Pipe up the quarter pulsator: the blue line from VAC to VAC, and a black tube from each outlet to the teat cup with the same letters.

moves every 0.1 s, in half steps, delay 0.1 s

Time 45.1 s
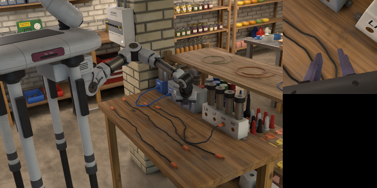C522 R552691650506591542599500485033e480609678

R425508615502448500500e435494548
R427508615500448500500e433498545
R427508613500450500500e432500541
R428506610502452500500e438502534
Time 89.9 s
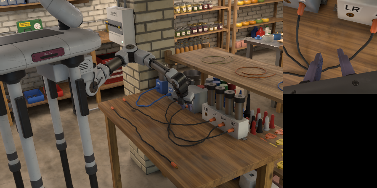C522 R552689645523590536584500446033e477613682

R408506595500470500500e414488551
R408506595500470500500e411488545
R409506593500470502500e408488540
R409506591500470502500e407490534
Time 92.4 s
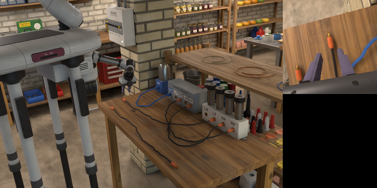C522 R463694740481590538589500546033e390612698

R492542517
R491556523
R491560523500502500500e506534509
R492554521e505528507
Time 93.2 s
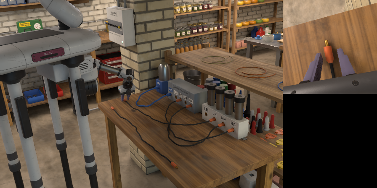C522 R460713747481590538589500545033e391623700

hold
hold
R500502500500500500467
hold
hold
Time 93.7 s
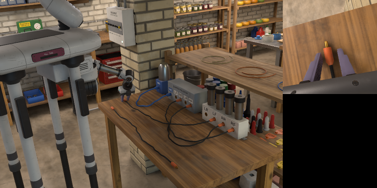C522 R459714748481590539589500545033e391624700

hold
hold
hold
hold
hold
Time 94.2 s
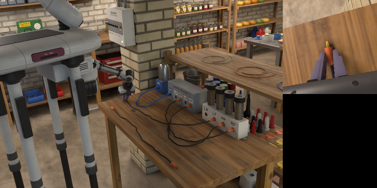C522 R459714748481590539589500545015e391624700

R506488499498504500500
R515472499498510500500
R527446499500516500500
R539430498500524500500e509456496
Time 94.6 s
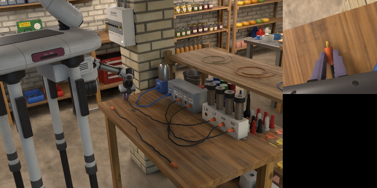C522 R462710747483591539592500540015e391623700

R553428491500532500500
R565438481500540500500
R585462465500552500500e522480503
R603484448498564500500e533490507
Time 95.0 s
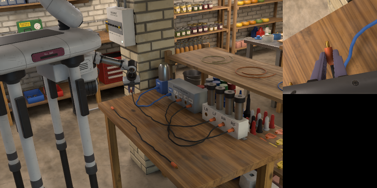C522 R474695744494590542599500515015e393615699

R614498436498570500500e541500511
R618504433498574500500e544510513
R619508431498574500500e550516515
R619510431498574500500e556518514
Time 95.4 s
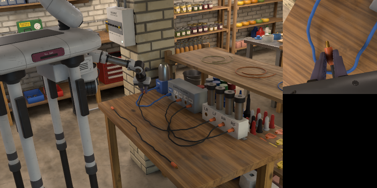C522 R499695730516591539592501462015e402614701

R615512438498572500500e559522512
R607516449498566500500e561526511
R591526474500554498500e553534509
R574534497500544498500e545540507
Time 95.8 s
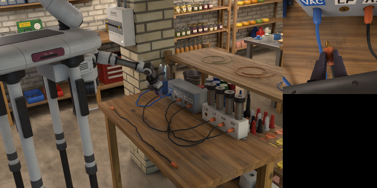C522 R523698717533591526562501421015e415619704

R549532508498530500500e532534505
R529524510500516500500e520522502
R511512508e510508500
hold
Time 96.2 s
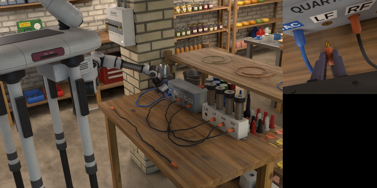C522 R533704719537591520546501411015e423626705

R500498502500500500500
hold
hold
R510502500
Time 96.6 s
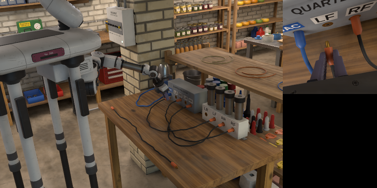C522 R533704719537591520546501411015e423626705

R522502501
R532502503
R535500507
R531498509
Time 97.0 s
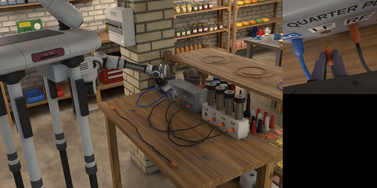C522 R538705719537591520546501411015e427627705

R525498509
R517500508
R511500506
R509502504
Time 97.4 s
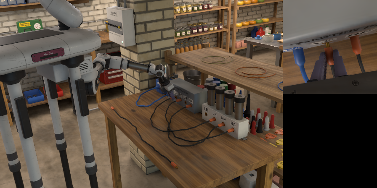C522 R542704721537591520546501411015e432629705

hold
hold
hold
R509502504500500498500
R517504508501500496500e513500499
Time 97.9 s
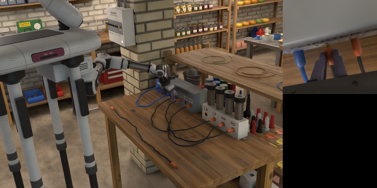C522 R543704722537591520546501411015e433629705

R520504510
R524504511503502496500
R522504511
hold
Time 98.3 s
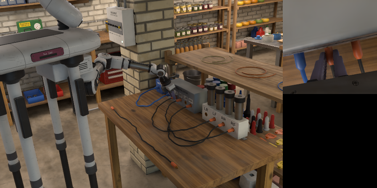C522 R544704722537591520546501411015e435629704

hold
R507502504501500496500
R500502500500500498500
R498500498
R500500498500500500518
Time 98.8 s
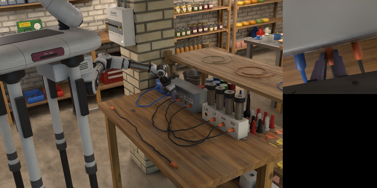C522 R544704722538590520546501411015e434629704

R500500498
hold
hold
hold
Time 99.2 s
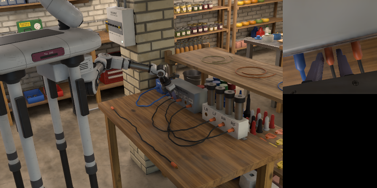C522 R544704722538590520546501411033e434629704

hold
R495488497
R487474493
R468454485500492500500
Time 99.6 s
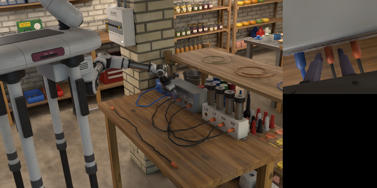C522 R544703722538590520546501411033e434628704

R448442477500480500500e453446498
R423444468500462500500e444434494
R398456462500446502500e437436491
R378476468500438500500e431448488
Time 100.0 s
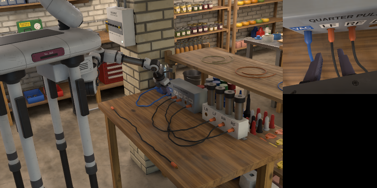C522 R530691716533590527563500422033e424618704

R366494478500436500500e423462486
R358506485500436500500e422472484
R358510487500436502500e424478482
R356512486502434502500e420498483
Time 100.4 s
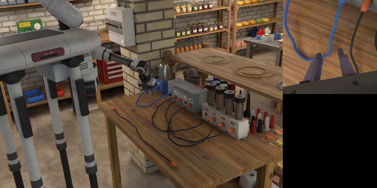C522 R501690711518590539591500459033e408609701

R356512486502434502500e413522484
R358512487500436500500
R357512488500436500500
R362512487500438502500
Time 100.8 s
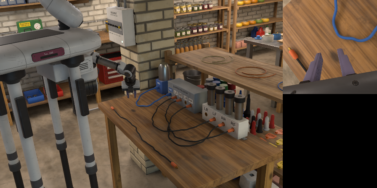C522 R470693709498590543600499506033e389611697

R374512488500442502500e425496460
R404508490500456502500e444496466
R436506493500472502500e462496476
R470504496500486500500
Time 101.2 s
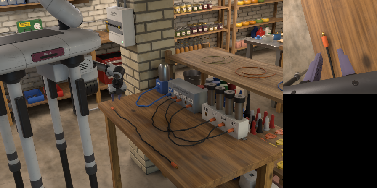C522 R447695707482590539591500542033e373611688

hold
hold
R500500500
R500502502
R497510505
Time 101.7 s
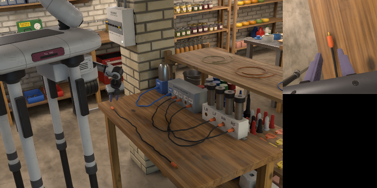C522 R444695707481590538589500546033e370610687

R496522509
R492542519
R490556527
R490558527e502532509
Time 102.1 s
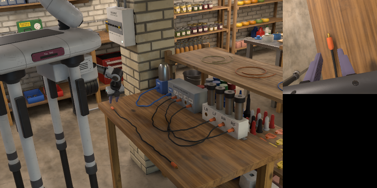C522 R443700709481590538589500546033e370614688

R491554525e503526507
R492544519
R493532513
R494520509
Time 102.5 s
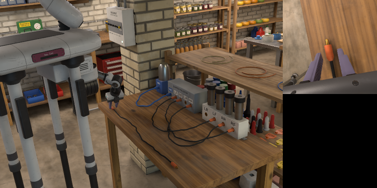C522 R441712714481590538589500546033e370620689

R497512504
R500506502
hold
R500506502500500500467
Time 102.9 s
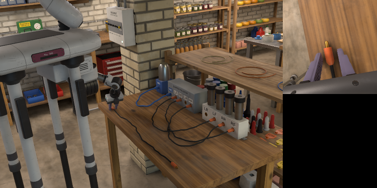C522 R440714715481590538589499546033e370622689

hold
hold
hold
hold
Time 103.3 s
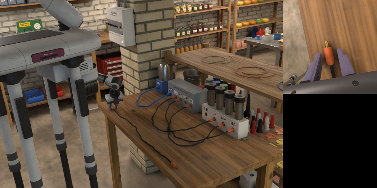C522 R441714716482590539589499545027e369622689

hold
hold
hold
hold
hold
